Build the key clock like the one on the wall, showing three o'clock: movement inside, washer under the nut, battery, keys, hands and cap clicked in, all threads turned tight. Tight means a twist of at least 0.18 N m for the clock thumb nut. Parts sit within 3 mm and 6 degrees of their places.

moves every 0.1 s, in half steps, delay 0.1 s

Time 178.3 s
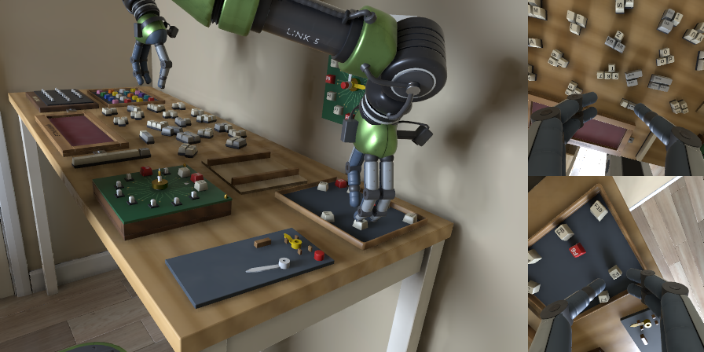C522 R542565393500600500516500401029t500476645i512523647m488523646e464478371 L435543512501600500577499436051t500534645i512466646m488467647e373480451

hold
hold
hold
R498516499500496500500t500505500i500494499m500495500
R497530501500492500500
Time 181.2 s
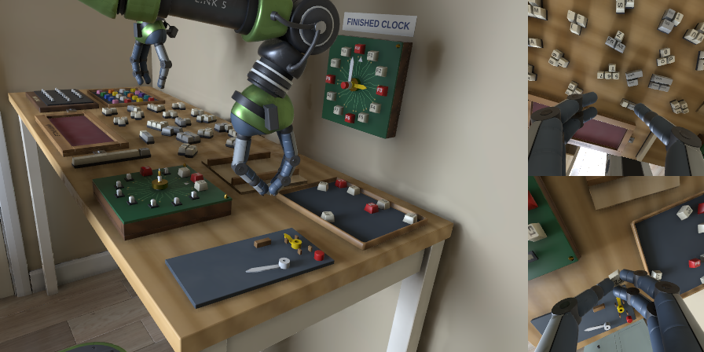C522 R505560396515599508590483540002t500489645i512514647m488502644e436480368 L435543512501600500577499436051t500534645i512466646m488467647e373480451

R414496505487380502500
R414496505488380504500
R417494504488384511500
R423494504487392513500
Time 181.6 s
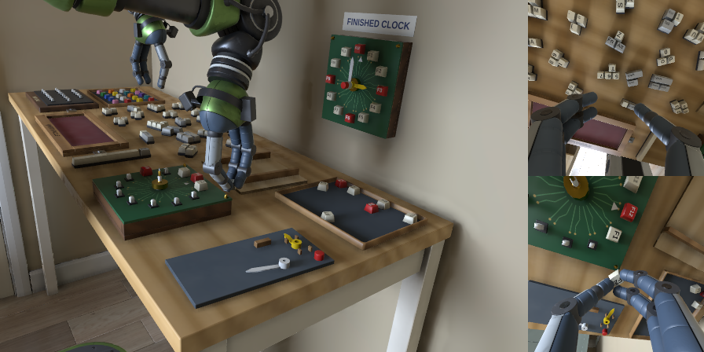C522 R490559397508599509541489590002t500489645i512514647m488502644e427479359 L434543512501600500577499436051t500534645i512466646m488467647e373480451

R438498503489414513500
R455502502493438508500
R475504500498466506500
hold
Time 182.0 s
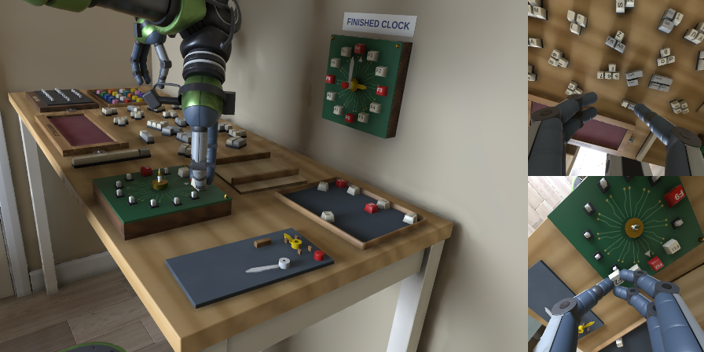C522 R479559398498600504494496600002t500489645i512514647m488502644e426477351 L434543512501600500577499436051t500534645i512466646m488467647e373480451

hold
R500500500500500500500
hold
Rt500506498i500488495m500498499
R499504497506500500500t500508497i500486494m500496498
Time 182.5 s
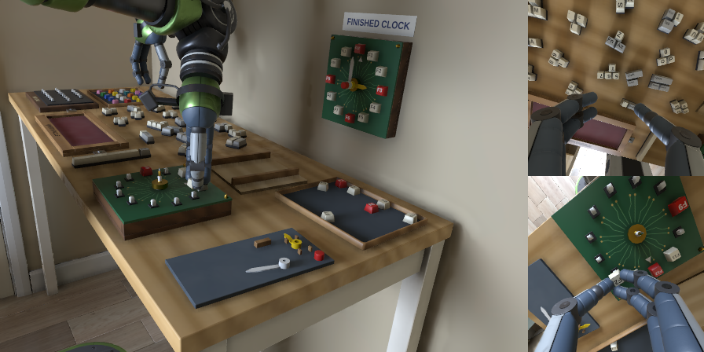C522 R479560398497600504490495599002t500489645i512514647m488502644e426477350 L434543512501600500577499436051t500534645i512466646m488467647e373480451

R497508495510500501500
R498512493510500501500t500509496
R497514497m500499500
R499516497
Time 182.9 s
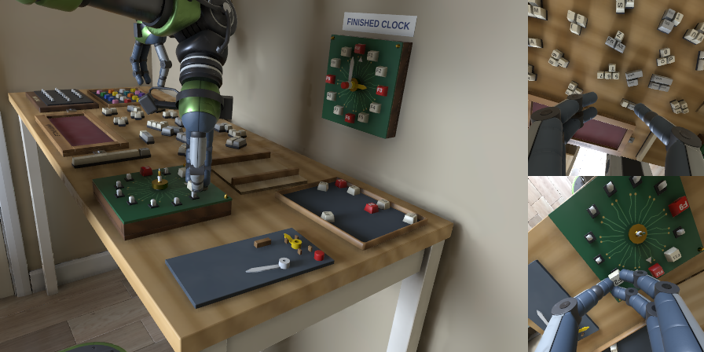C522 R479561398496600508490491599001t500489645i512513646m488500643e424476350 L434543512501600500577499436051t500534645i512466646m488467647e373480451

R498516499
R500514500
R500514500
R500514500
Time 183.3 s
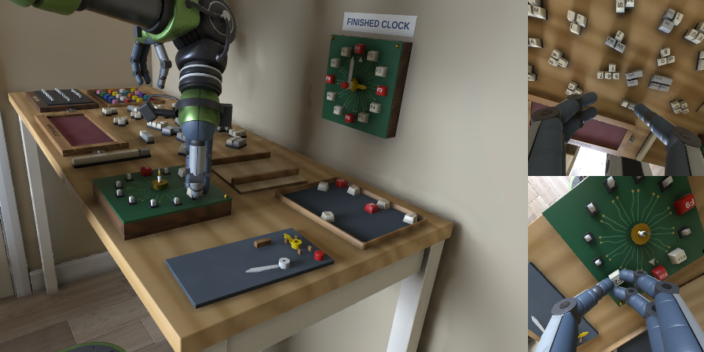C522 R479563398496600509490490599000t500489644i512513646m488500643e424476350 L434543512501600500577499436051t500534645i512466646m488467647e373480451

R499512497
Rt500508497i500485494
hold
R498508499
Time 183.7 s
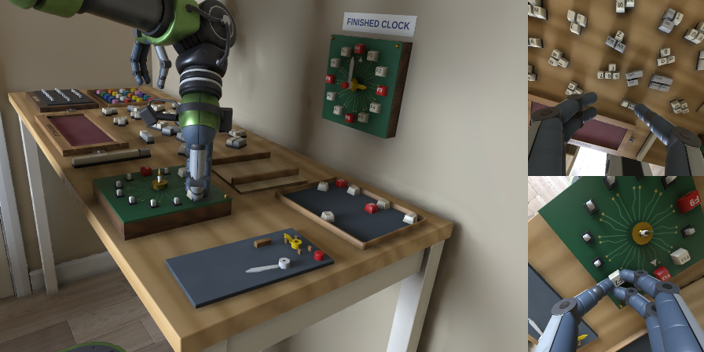C522 R479565398496600509490490599000t500490644i512514646m488500643e425477351 L434543512501600500577499436051t500534645i512466646m488467647e373480451

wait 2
R498496499t500505499i500489496
R501484498t500502500i500496499
R513470500500492500500t500499500i500501500m500501500
R532460500498478499500t500498499i500502500m500502500
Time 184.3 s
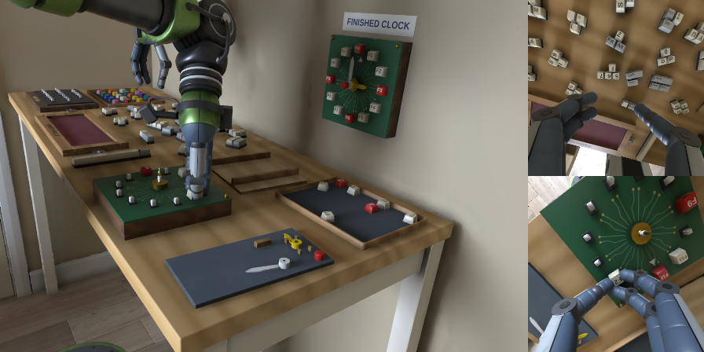C522 R479563398496600509490490599001t500489645i512514647m488500643e424477350 L434543512501600500577499436051t500534645i512466646m488467647e373480451

R565460502497456497500t500496499i500504500m500504500
R596468504495436496500t500488500i500511500m500518502
R620480506495422496500t500490501i500508500m500519502
R635492507494412494500t500492501i500505500m500516502
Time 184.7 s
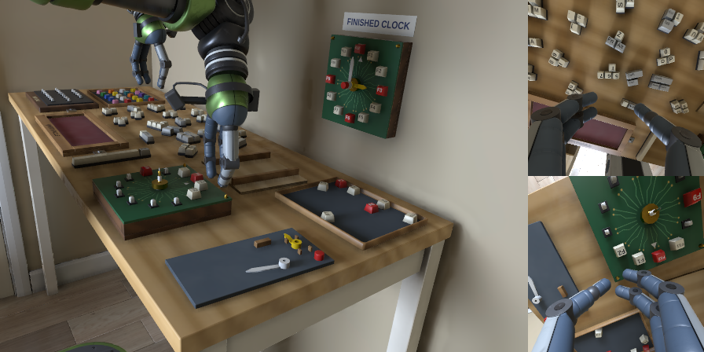C522 R490557398495600507464492593016t500482644i512520646m488510644e425477353 L434542512501600500577499436051t500534645i512466646m488467647e373480451

R639500506494408492500m500509501
R640506504495406490500t500498501m500505501
R633516504497412491500
R621528504499418491500
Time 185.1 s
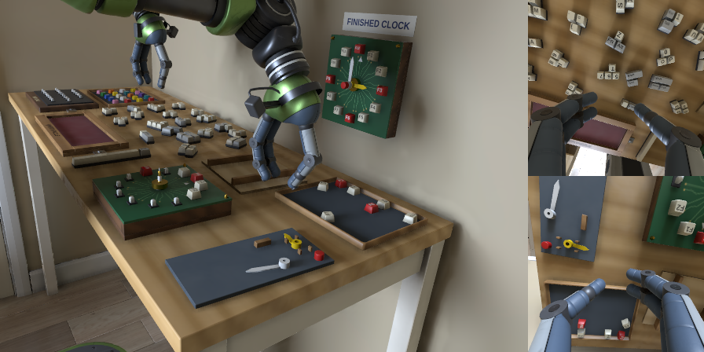C522 R514557399496600501421496561029t500476645i512523646m488522646e431479363 L435543512501600500577499436051t500534645i512466646m488467647e373480451

R596534502499436491500
R567534501500454494500
R535524501501474496500
R515512501
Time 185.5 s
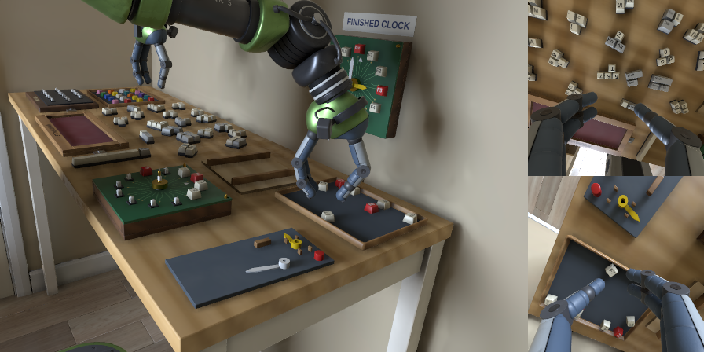C522 R530563399499600499404499529030t500476646i512523646m488523646e439480369 L435543512501600500577499436051t500534645i512466646m488467647e373480451

hold
R498498499501500498500
hold
hold
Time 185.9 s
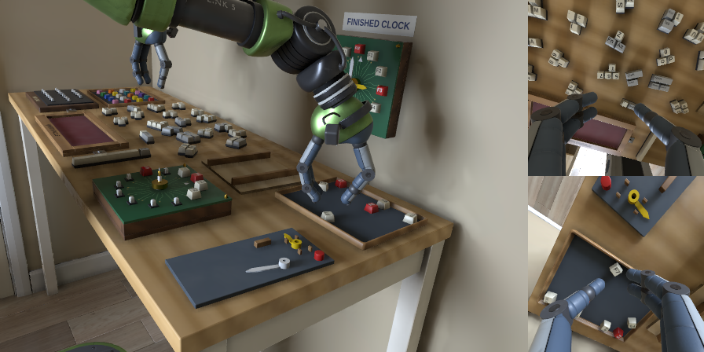C522 R531564400500600500403500526030t500476646i512523646m488523646e441480369 L434543512501600500577499436051t500534645i512466646m488467647e373480451

R502508494500502500500
R506518489500504500500
R506526489
R504528493
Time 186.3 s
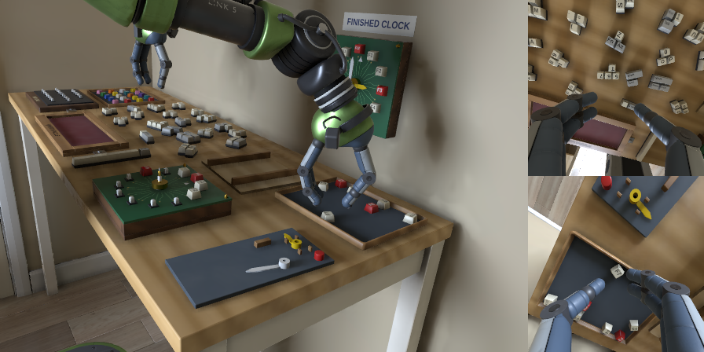C522 R532566399500600500404500527030t500476646i512523646m488523646e441480370 L435543512501600500577499436051t500534645i512466646m488467647e373480451

R506520500
R512510502
R520504504
R526502504
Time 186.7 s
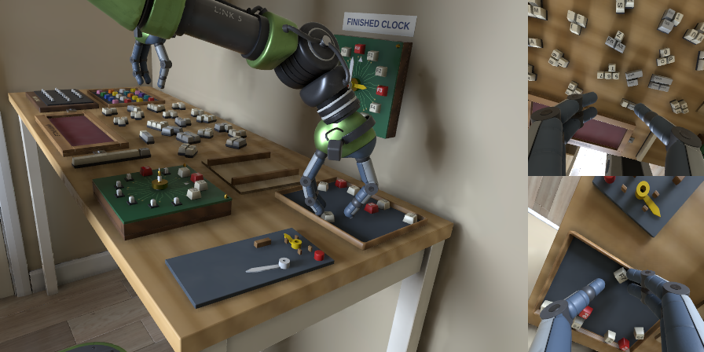C522 R534569399500600500404500528030t500476646i512523646m488523646e443480371 L435543512501600500577499436051t500534645i512466646m488467647e373480451

R530502506
R528498505
R516492503
R502484501
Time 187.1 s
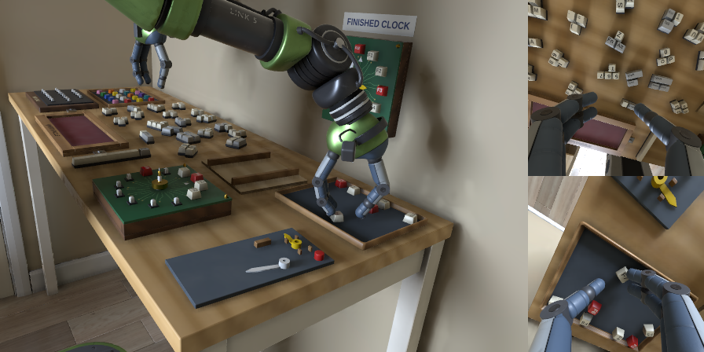C522 R539569400500600500404500527030t500476646i512523646m488523646e448480373 L435543512501600500577499436051t500534645i512466646m488467647e373480451

R490480499
R485480499
R482484503
R482488504
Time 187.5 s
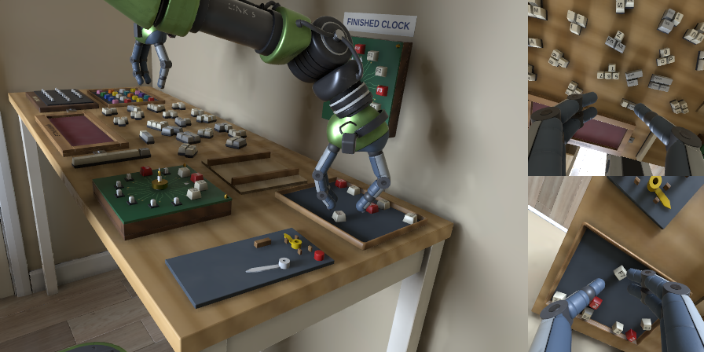C522 R538567400500600500404500528030t500476646i512523646m488523646e447480372 L435543512501600500577499436051t500534645i512466646m488467647e373480451

R486494504
hold
hold
hold
R500514500501498498500t500505500i500495500m500496500
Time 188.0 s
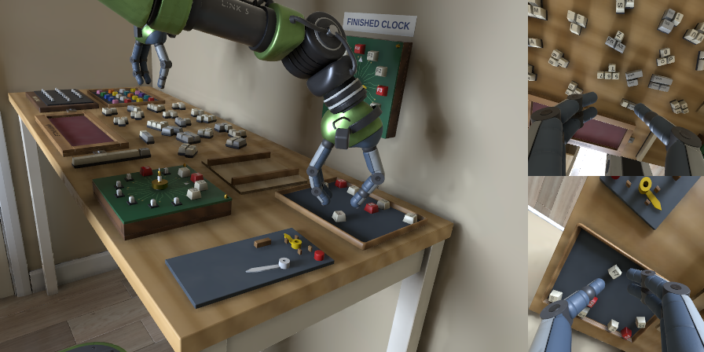C522 R536565400500600500404500527030t500476646i512523646m488523646e445480371 L435543512501600500577499436051t500534645i512466646m488467647e373480451

R502528501
R502534501t500505500m500496500
R502528501500498500500t500505500i500495500m500496500
R500516500t500505500i500495500m500496500
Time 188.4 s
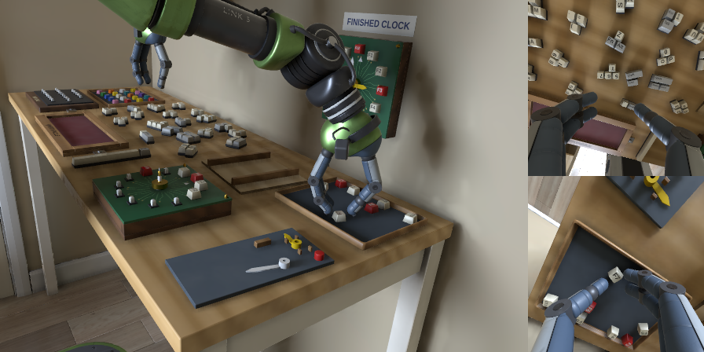C522 R536570401501600500404501526021t500481646i512518646m488519646e446480372 L434543512501600500577499436051t500534645i512466646m488467647e373480451

Rt500505500m500496500
Rt500505500i500495500m500496500
R496502499t500506500i500495500m500496500
Rt500506499i500495500m500496500
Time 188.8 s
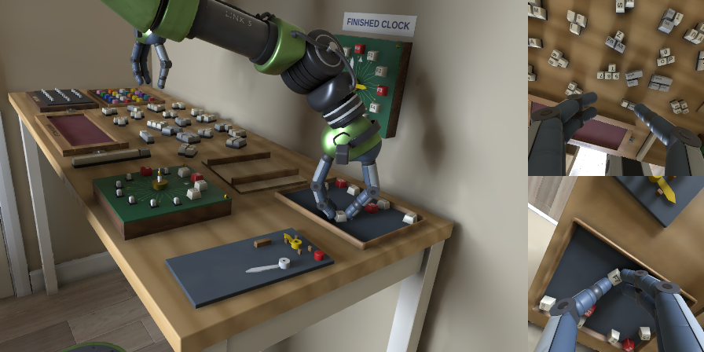C522 R537571401501600500403501526011t500485646i512514647m488514646e447480372 L435543512501600500577499436051t500534645i512466646m488467647e373480451

R496502499t500501499i500500499m500496500
R496498499i500501499m500496500
R496490499m500496500
R492474499502504501500m500496500
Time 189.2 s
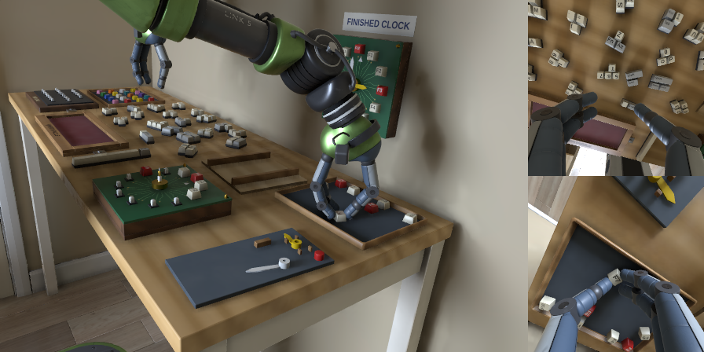C522 R536571401501600500403501526009t500486646i512514647m488510646e447480372 L435543512501600500577499436051t500534645i512466646m488467647e373480451

R484456499502514501500m500495500
R456442498500538500500t500501500m500500499
R427434499499562502500t500504499i500496499m500499499
R396436502499590502500t500508497i500494498m500497498
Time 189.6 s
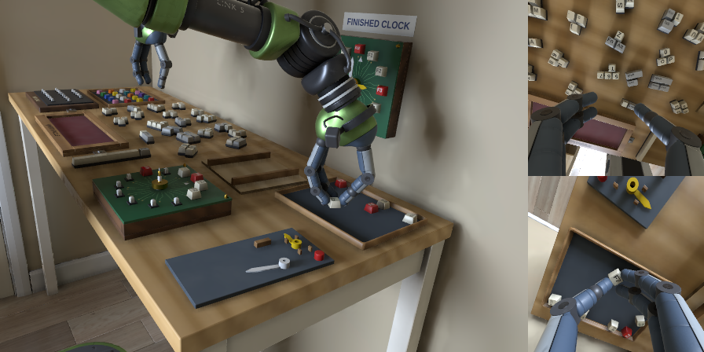C522 R532564401500600500407500538007t500486645i512515647m488506646e443480371 L435543512501600500577499436051t500534645i512466646m488467647e373480451

R377442502501608503500i500493497m500496498
R365458502506618500500t500507497i500492497m500496498
R361472500510622495500
R357484499517624493500m500499500
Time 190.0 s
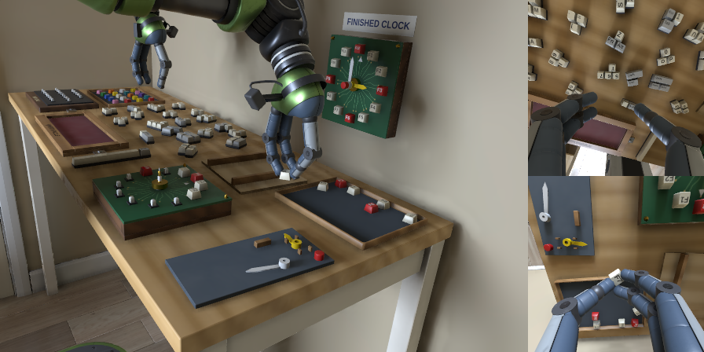C522 R512554402501600503447498585002t500490644i512515646m488503644e435480365 L434543512501600500577499436051t500534645i512466646m488467647e373480451

R358490497521624492500t500505498
R356492497526622498500
R358492497528622503500
R358492497527622513500
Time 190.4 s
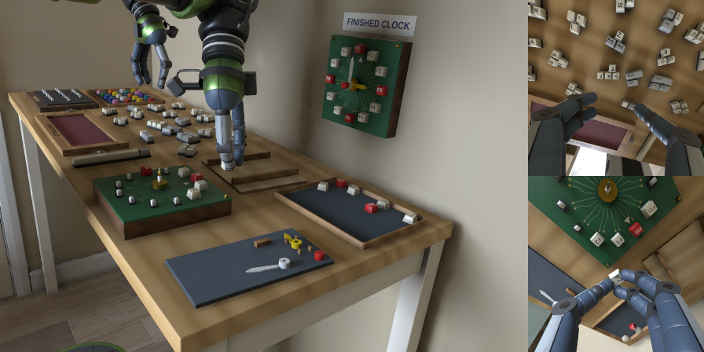C522 R488553402512599511516487598002t500490644i512515646m488502644e426478354 L435543512501600500577499436051t500534645i512466646m488467647e373480451

R359494500525622521500
R361502500518620527500
R362512503513618530500
R375524503501610528500
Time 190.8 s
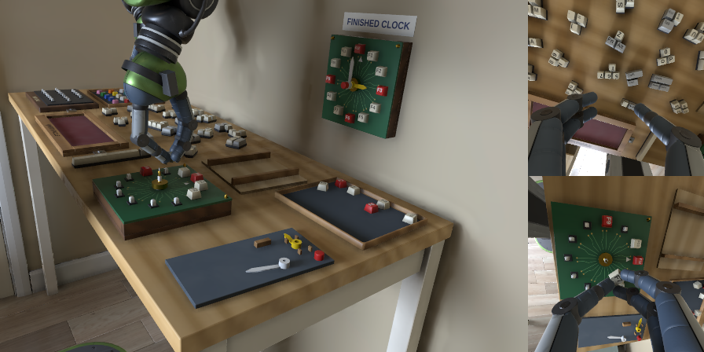C522 R464552402512598516577481561002t500490644i512515646m488502644e418473342 L434543512501600500577499436051t500534645i512466646m488467647e373480451

R391532504490596524500
R423536502486568518500
R453534503487540513500
R480524504494518506500
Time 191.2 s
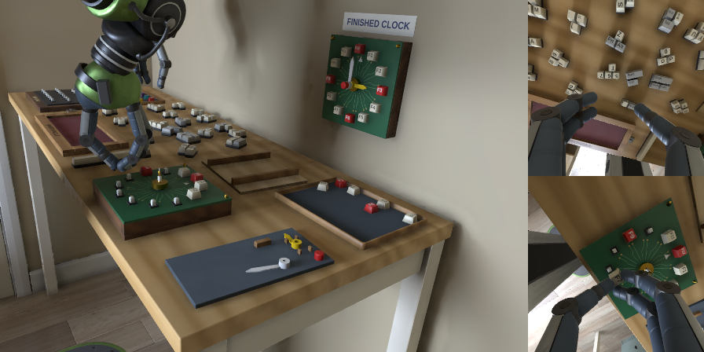C522 R447557402506600506599493515002t500490644i512515646m488502644e420470333 L434542512501600500577499436051t500534645i512466646m488467647e373480451

hold
hold
hold
R498500499500500500500
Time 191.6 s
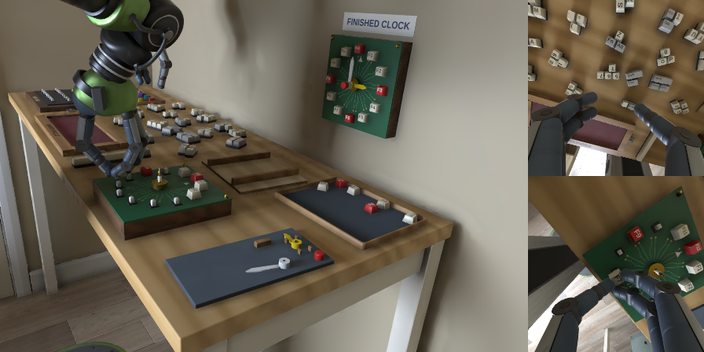C522 R446559403505600503599495510002t500490644i512515646m488502644e422470333 L434543512501600500577499436051t500534645i512466646m488467647e373480451

hold
hold
R498506499502500494500t500506498i500489496m500498499
R497512497503500491500t500508497i500488496m500497499
R495516496i500487495
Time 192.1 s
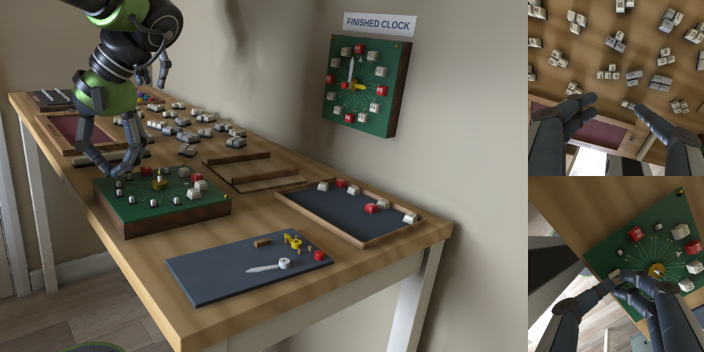C522 R446560403505600503599494510002t500490644i512514646m488502644e422470333 L434543512501600500577499436051t500534645i512466646m488467647e373480451

R496516499t500509496m500497499
R498514499
R500514500
R500514500
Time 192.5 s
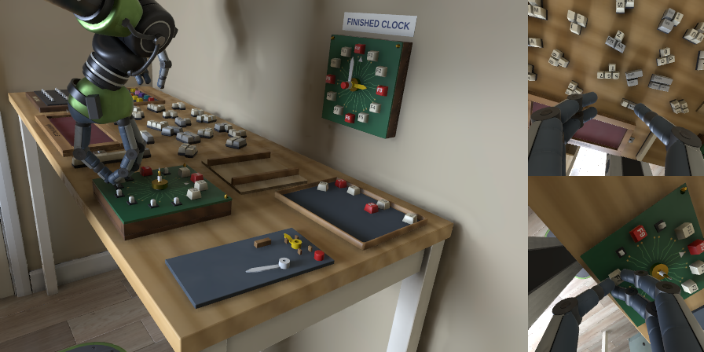C522 R445562403509600504599491510000t500490644i512514646m488500643e424470331 L434542512501600500577499436051t500534645i512466646m488467647e373480451

R500514500
R500514500
R498512499
hold
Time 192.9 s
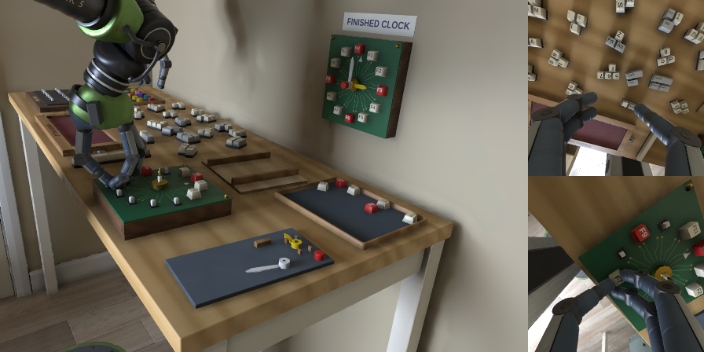C522 R445564403509600504599491510000t500490644i512514646m488500643e424470332 L434543512501600500577499436051t500534645i512466646m488467647e373480451

R500508500
R501508498500500500500t500507498i500486495
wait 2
R500496500t500505498i500489496
R503484499t500502500i500496499m500499500
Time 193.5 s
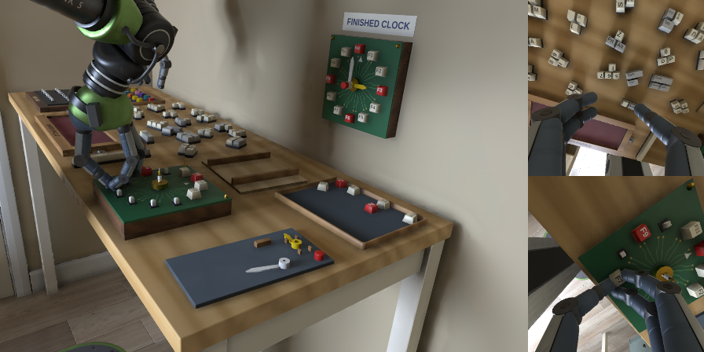C522 R445565403509599505599491510000t500491644i512515646m488500643e424470332 L434543512501600500577499436051t500534645i512466646m488467647e373480451

R513468500500494500500t500499500i500501500m500501500
R531454502501486498500t500498499i500502500m500503500
R567450507503468491500t500497499i500504500m500504500
R602456510502454486500t500489501i500510500m500517502
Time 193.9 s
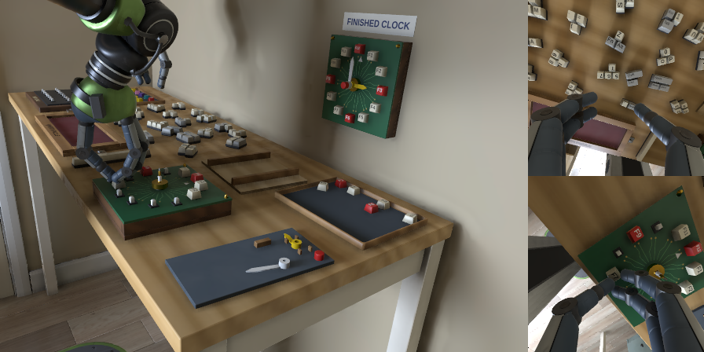C522 R447561403509599505599490513002t500489644i512515646m488501643e422470332 L434543512501600500577499436051t500534645i512466646m488467647e373480451

R633466512498440480500t500489501m500519502
R649476514490434480500t500491501i500504500m500516502
R659486515484430478500t500495501m500509502
R663494516480428479500m500505501
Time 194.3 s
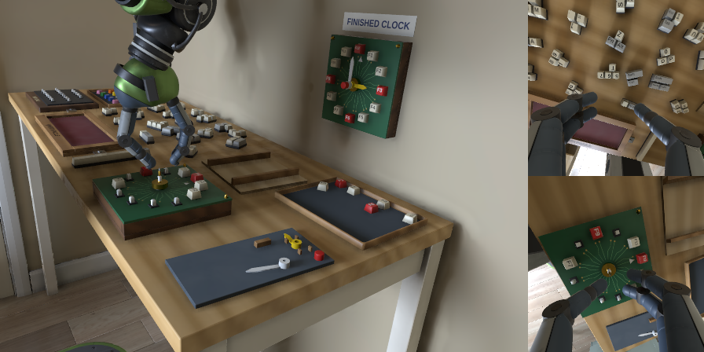C522 R467554405516598510589482542025t500478645i512524646m488518645e420474344 L434542512501600500577499436051t500534645i512466646m488467647e373480451

R663500516478428478500
R663502516478426478500
R664502514478426482500
R664502514481426487500
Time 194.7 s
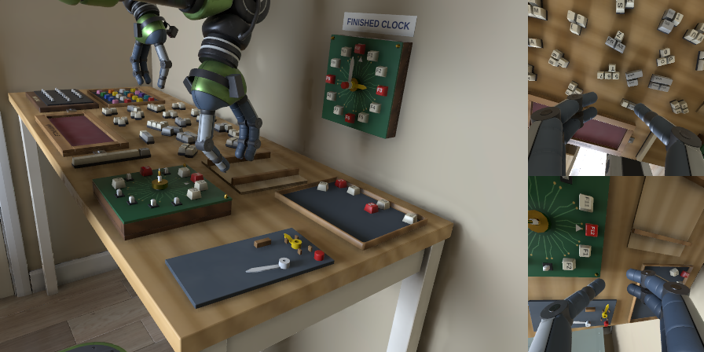C522 R495554407524597507561479577029t500476646i512523646m488523646e431479359 L435543512501600500577499436051t500534645i512466646m488467647e373480451

R664502514482426492500
R663506516485426495500
R663512516488426492500
R660522513494426487500
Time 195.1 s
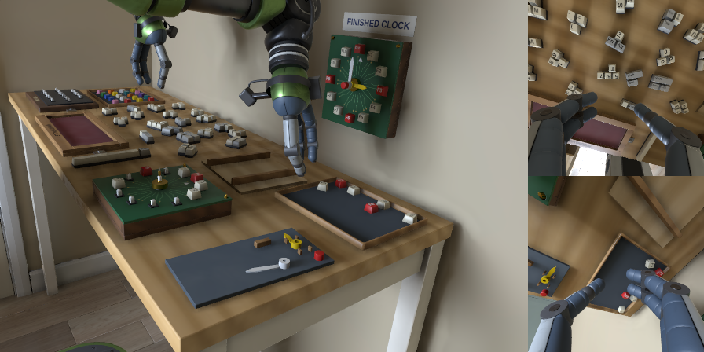C522 R524554410525596508521486597029t500476646i512523646m488523646e445480372 L434543512501600500577499436051t500534645i512466646m488467647e373480451

R650534512499430483500
R636542509503436484500
R602544509504450487500
R570538506503466491500
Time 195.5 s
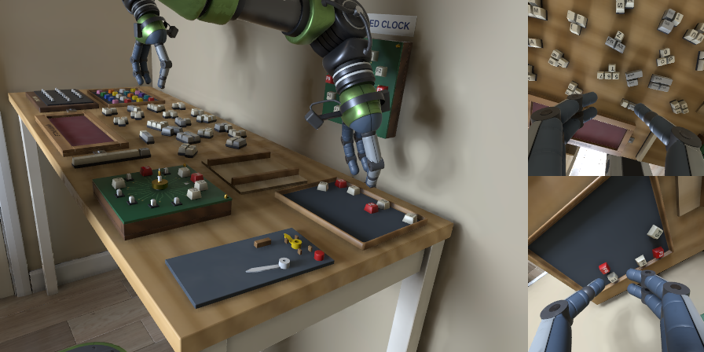C522 R550560412527595517480488597029t500476646i512523646m488523646e459478379 L435543512501600500577499436051t500534645i512466646m488467647e373480451

R534526505502482494500
hold
hold
hold
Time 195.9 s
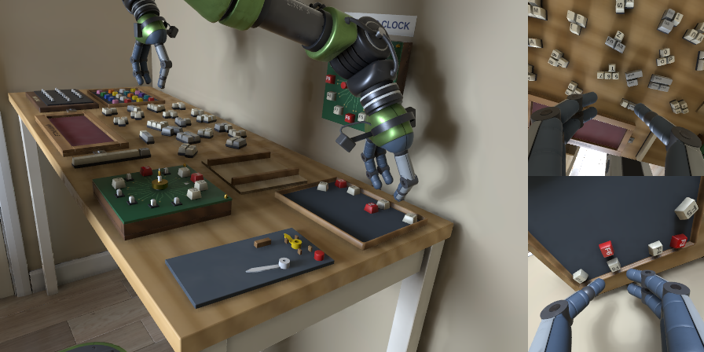C522 R559565413527594522465488593029t500476646i512523646m488523646e466477382 L435543512501600500577499436051t500534645i512466646m488467647e373480451

hold
hold
R496506501500520500500t500504500i500497500m500496500
R494514500500536500500t500505500i500496500
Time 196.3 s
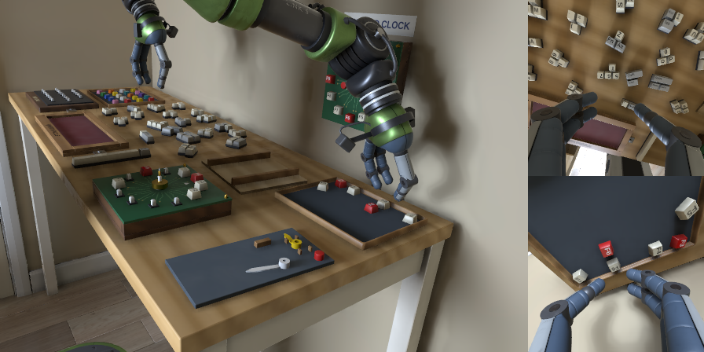C522 R559565413527594523465488593029t500476646i512523646m488523646e466477382 L434543512501600500577499436051t500534645i512466646m488467647e373480451

R494520500500534500500t500505500i500496500m500496500
R494524498500520500500t500501500i500499500m500499500
R496522499t500504498i500497499m500497499
R496522499t500501500i500498500m500498500
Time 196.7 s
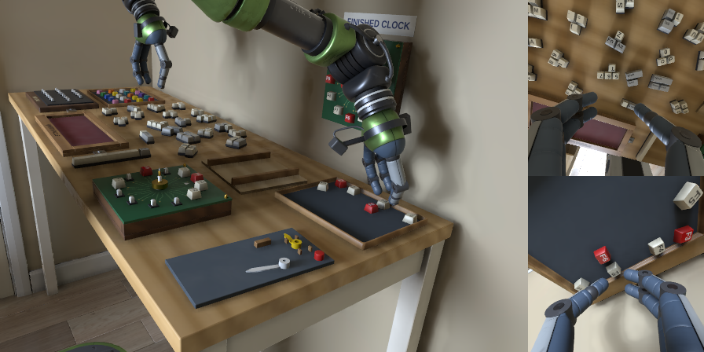C522 R559568413531594518481488597021t500481646i512519646m488519646e469476384 L435543512501600500577499436051t500534645i512466646m488467647e373480451

Rt500504499m500497500
R500506500t500507498i500495499m500495499
Rt500512496i500492497m500492497
Rt500504499i500496499m500496499
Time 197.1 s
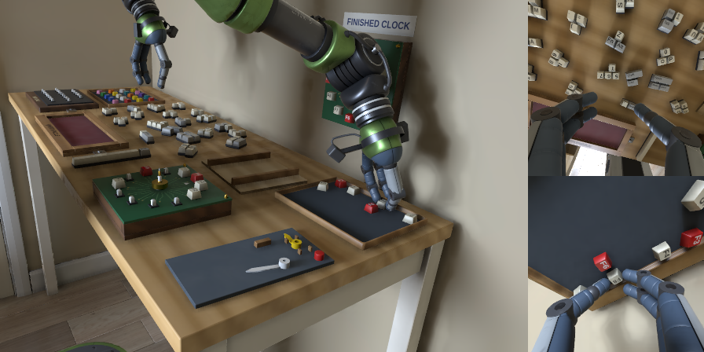C522 R558571413531594518482488598014t500485644i512517646m488517646e471475385 L434543512501600500577499436051t500534645i512466646m488467647e373480451

Rt500493502i500502501m500502501
Rt500493503i500503502m500500502
Rt500496502m500498501
Rt500497501i500503501m500496500
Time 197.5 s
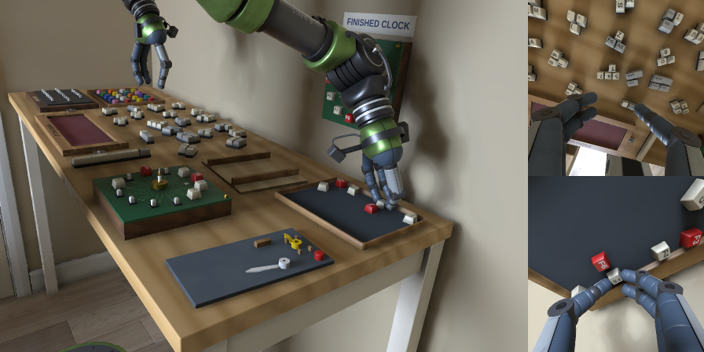C522 R559571413531594518482488598013t500485644i512515646m488515646e471475385 L435543512501600500577499436051t500534645i512466646m488467647e373480451

Rm500494500
Rm500495500
Rm500494500
Rm500493499
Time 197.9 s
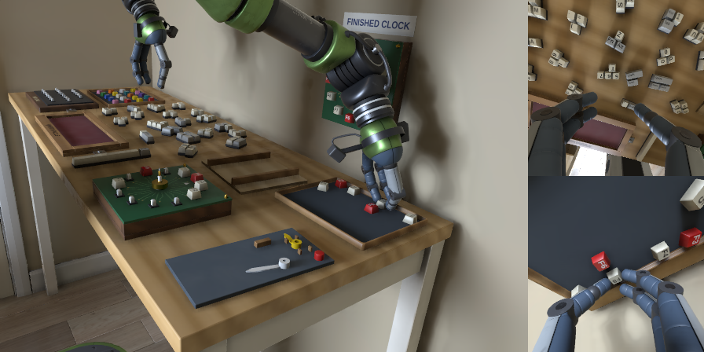C522 R559571413531594518482488598012t500485645i512517646m488511647e471475385 L434543512501600500577499436051t500534645i512466646m488467647e373480451

Rt500499500i500499500m500497498
Rt500503499i500496499m500495497
Rt500507498i500494498m500493496
Rt500507498i500493498m500492496
R497496497
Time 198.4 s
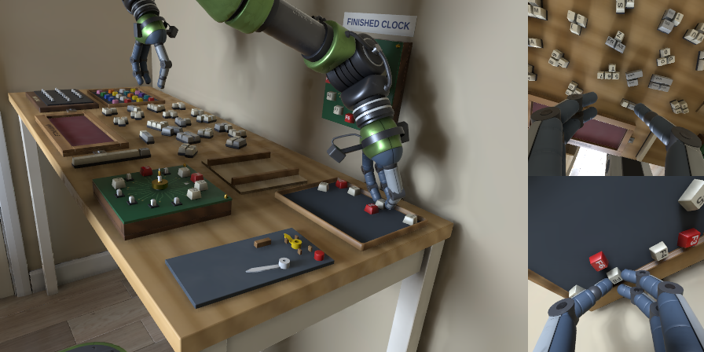C522 R559571413531594518482488598006t500488644i512515645m488508646e471475385 L435543512501600500577499436051t500534645i512466646m488467647e373480451

R497490497m500494498
R490474499t500502499i500496499m500496499
R477458499t500501500m500501501
R443448500t500499501i500498500m500502501
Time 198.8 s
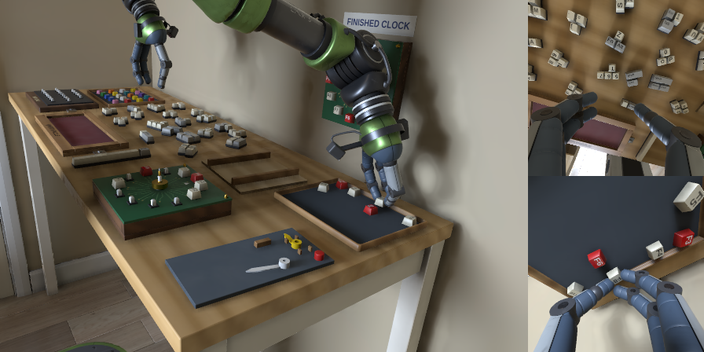C522 R558569413531594517482488598003t500489643i512515646m488503644e470475384 L435543512501600500577499436051t500534645i512466646m488467647e373480451

R408446497502502501500
R377450497t500501500m500499500
R356456497502504501500t500503499i500497499
R345468497
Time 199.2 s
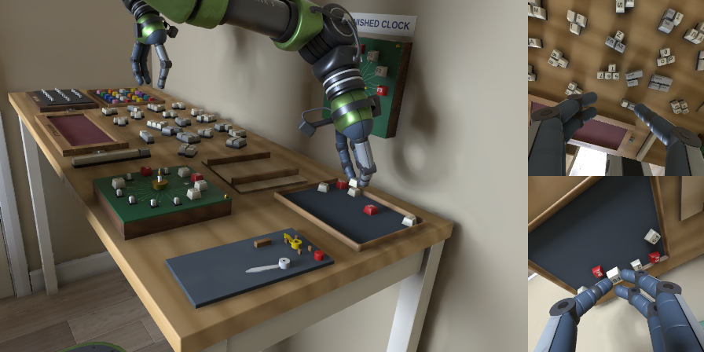C522 R543560413531594518483487598005t500487644i512514646m488504645e455479378 L435543512501600500577499436051t500534645i512466646m488467647e373480451

R339478497502504501500t500504498i500496498m500498499
R339488497503502503500t500504498i500495498m500498499
R337492497503502503500t500504498m500498499
R337494497503502503500i500494498m500498499
